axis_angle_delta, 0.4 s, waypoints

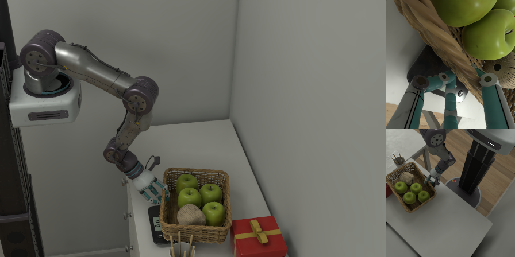R 375 -131 72, 58 -25 -77, 12 -92 38, 2, tips 0 -1 119, 15 9 124, -5 3 123. Camera 183 -1458 1332, 17 79 -59, 98 -19 3

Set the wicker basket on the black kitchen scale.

position: 0.2 -0.2 -2.0; rotation: -0.12 -0.99 -0.09 1.6; gripper: 3.2; thumb: 0.0 1.7 -1.3; index: -3.4 -1.9 -2.9; middle: 3.0 -1.7 -3.1
